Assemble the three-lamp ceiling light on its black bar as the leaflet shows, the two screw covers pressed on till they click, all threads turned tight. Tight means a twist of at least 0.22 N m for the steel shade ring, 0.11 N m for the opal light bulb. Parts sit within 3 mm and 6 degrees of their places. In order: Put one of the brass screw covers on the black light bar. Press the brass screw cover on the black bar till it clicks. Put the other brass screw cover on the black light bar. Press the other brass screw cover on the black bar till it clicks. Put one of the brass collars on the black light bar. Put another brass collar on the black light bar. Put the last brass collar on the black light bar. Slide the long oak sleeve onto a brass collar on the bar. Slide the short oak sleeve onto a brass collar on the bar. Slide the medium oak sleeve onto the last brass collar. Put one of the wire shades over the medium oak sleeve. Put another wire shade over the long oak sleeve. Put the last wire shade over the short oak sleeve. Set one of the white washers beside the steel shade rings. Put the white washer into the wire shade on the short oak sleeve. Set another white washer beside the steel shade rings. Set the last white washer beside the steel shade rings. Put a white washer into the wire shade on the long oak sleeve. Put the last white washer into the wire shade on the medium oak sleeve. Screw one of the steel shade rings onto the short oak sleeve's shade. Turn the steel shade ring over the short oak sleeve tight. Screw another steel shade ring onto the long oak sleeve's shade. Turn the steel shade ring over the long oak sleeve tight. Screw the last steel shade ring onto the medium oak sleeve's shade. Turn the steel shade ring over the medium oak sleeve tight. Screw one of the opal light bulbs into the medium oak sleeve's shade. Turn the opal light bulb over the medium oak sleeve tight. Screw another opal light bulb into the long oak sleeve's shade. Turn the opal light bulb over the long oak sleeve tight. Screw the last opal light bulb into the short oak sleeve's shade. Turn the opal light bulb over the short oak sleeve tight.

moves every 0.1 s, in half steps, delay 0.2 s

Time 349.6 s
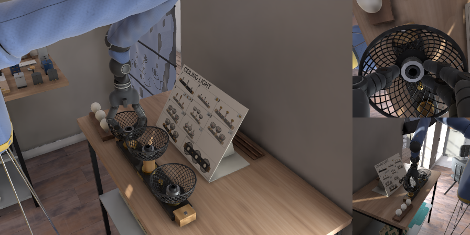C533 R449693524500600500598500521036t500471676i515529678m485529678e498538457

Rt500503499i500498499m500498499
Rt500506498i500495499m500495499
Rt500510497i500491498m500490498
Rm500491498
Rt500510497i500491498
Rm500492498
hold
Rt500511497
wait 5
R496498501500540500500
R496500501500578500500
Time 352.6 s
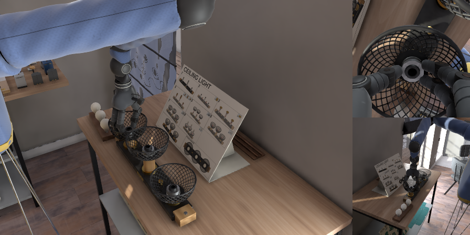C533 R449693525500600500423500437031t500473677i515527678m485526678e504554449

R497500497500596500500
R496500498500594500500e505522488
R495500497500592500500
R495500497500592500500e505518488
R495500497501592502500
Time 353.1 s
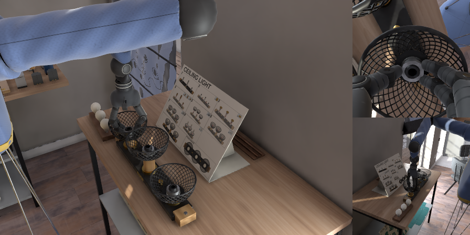C533 R450693525500600500401500514031t500473677i515527678m485526678e505560446

R495500497500594500500
R495500497498592501500e504518489
R493500498498592501500
R493500498500594500500
R493500498500592500500e502520490
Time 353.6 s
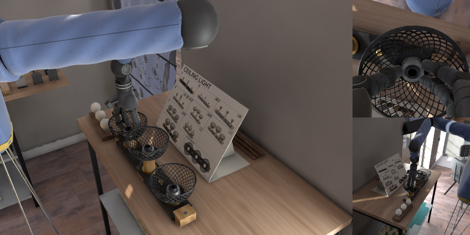C533 R450693524500600500456500590031t500473677i515527678m485526678e505564444

R493500498500592500500
R493500501500592500500e504520489
R493500501501574502500t500506498i500495499m500496499
R493500501500536500500t500501500i500499500m500499500
R493500501500508500500t500499500i500501500m500501500
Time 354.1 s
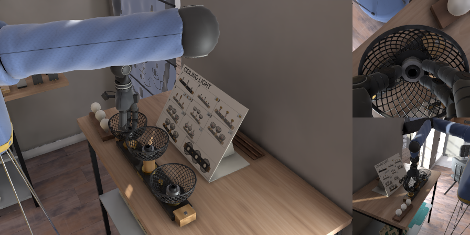C533 R449693524500600500532500595031t500473677i515528678m485526678e506569442

R494500502500500500500t500497500i500502500m500502500
R496500501500482500500t500496500i500504500m500504500
R496500501500444500500e498492501
R496498501500416500500i500502500
R498496501499406498500t500498500i500499500e500480503
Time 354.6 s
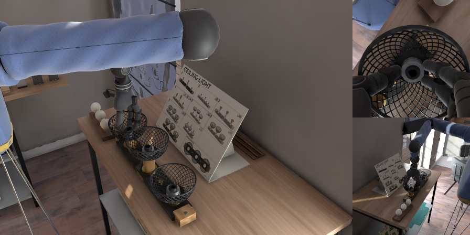C533 R449694524500600500531500595038t500470677i515531678m485530678e506568443

R498496501500406500500i500499500
R498498501500408500500
R499500498499408498500e500488500
R498498501500408500500e497478505
R498496504500406500500
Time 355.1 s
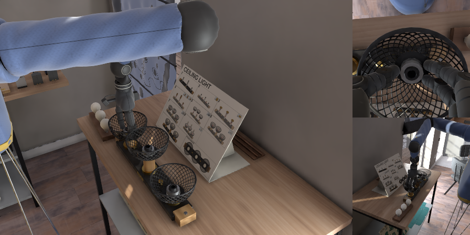C533 R449694524500600500446500584041t500467677i515531678m485531678e505564445

R498496501502406499500
R497498503502408499500e497486503
R497498503499408498500
R497496503499406498500
R497498503500406500500e498486501
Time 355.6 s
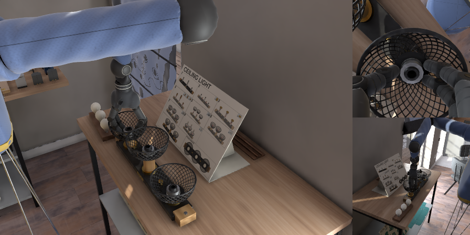C533 R449694525500600500400500501042t500467677i515531678m485531678e504558447

R496498501500406500500
R496498501500408500500
R497498500500408500500e497482503
R497496503502408499500
R494496502502406499500
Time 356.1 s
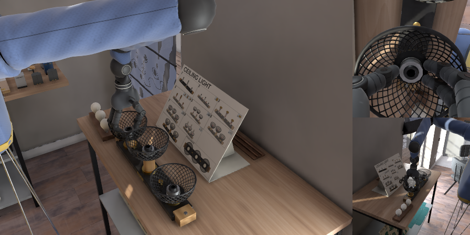C533 R449694525500600500430500428042t500467677i515531678m485531678e503554450

R496498501500406500500e497484503
R497498500500406500500
R497498500499408498500
R494498500499408498500e497482505
R496496501500408500500
